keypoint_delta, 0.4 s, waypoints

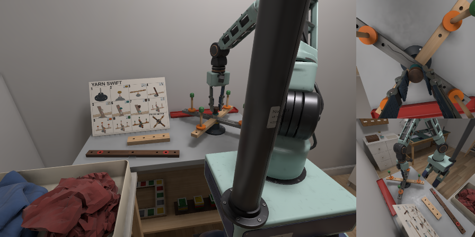R 187 350 847, 0 100 0, -97 0 -24, 33. Base. Camera 487, -1 44 90, 100 3 0

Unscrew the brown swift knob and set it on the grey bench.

R500500500488500497513500503
